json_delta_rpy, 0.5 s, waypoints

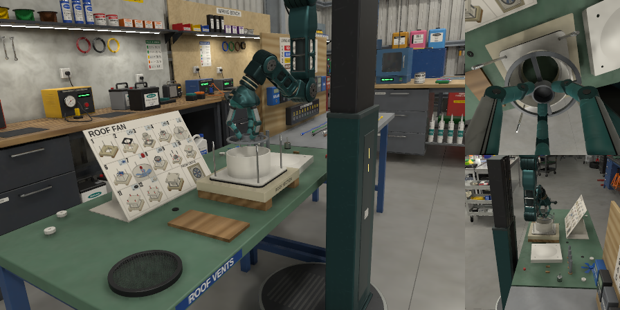R 148 278 999, 0 0 -100, -70 -72 0, 34, tips 0 -24 151, 22 13 151, -23 13 151. Base. Camera -502 1217 1233, 59 -77 -26, -80 -59 -6

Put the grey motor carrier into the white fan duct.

{"arm": {"position": {"x": -6.7, "y": 7.3, "z": -25.1}, "rotation": {"roll": 0.4, "pitch": 0.4, "yaw": 1.8}, "grip": 0.13, "thumb": {"thumb_x": 0.0, "thumb_y": 13.1, "thumb_z": -5.7}, "index": {"index_x": -22.1, "index_y": -9.0, "index_z": -10.1}, "middle": {"middle_x": 22.0, "middle_y": -8.0, "middle_z": -10.0}}}
